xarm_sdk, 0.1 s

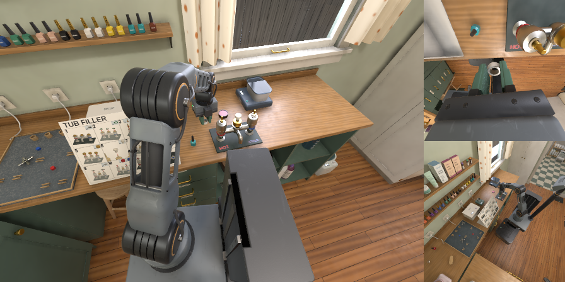R -83 -451 204, 0 1 -100, -95 -30 -1, 23. Base. Head -95 52. Camera -67 91 739, -5 -61 -79, -100 9 0
arm.set_servo_cartesian([-83.4, -451.2, 204.4, -179.6, 0.4, -72.7])
arm.set_gripper_position(204)
base.move(0.0, 0.0, 0.0)
head.move(-94.9, 51.9)

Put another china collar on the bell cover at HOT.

arm.set_servo_cartesian([-115.7, -470.9, 205.3, -179.9, 0.0, -74.5])
arm.set_gripper_position(3)
base.move(-0.2, 0.0, 0.0)
head.move(-94.8, 52.0)
